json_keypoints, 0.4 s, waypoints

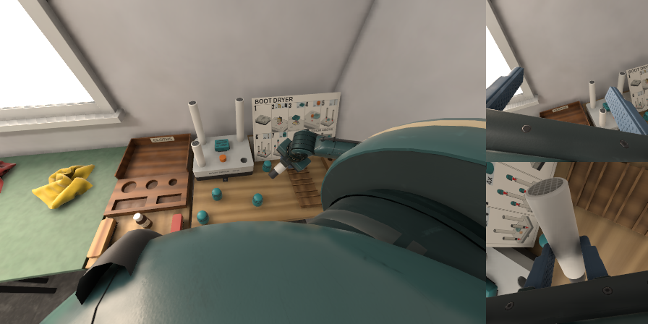R 355 -407 919, 35 -26 -90, -93 -18 -31, 34. L 423 144 1418, 80 -57 -18, -59 -71 -38, 110. Base. Head -32 50. Camera 94 -40 1419, 54 -33 -77, -52 -85 0
{"right": {"points": [312.5, -375.0, 1026.7, 379.8, -401.7, 927.2, 329.2, -411.7, 910.4]}, "left": {"points": [327.1, 212.4, 1439.9, 385.0, 97.9, 1393.6, 461.7, 190.4, 1443.2]}, "base": [0.0, 0.0, 0.000], "head": [-0.552, 0.880]}

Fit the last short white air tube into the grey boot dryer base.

{"right": {"points": [347.4, -309.8, 1034.5, 430.4, -350.5, 954.6, 394.0, -374.1, 941.7]}, "left": {"points": [327.4, 212.6, 1439.6, 385.3, 98.1, 1393.4, 462.0, 190.6, 1442.9]}}
